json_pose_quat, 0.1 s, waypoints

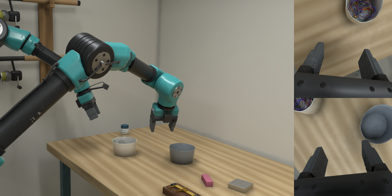R 758 -240 166, 22 36 -91, 86 -52 0, 70. L 687 103 165, 31 -30 -90, -70 -71 0, 70. Camera -269 -1137 521, 71 68 -17, 69 -72 3
{"right": {"position": [0.758, -0.240, 0.166], "rotation": [0.108, -0.851, -0.479, -0.188], "gripper": 0.070}, "left": {"position": [0.687, 0.103, 0.165], "rotation": [0.085, 0.903, -0.369, 0.205], "gripper": 0.070}}

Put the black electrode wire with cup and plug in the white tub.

{"left": {"position": [0.683, 0.113, 0.167], "rotation": [0.080, 0.910, -0.351, 0.205]}}
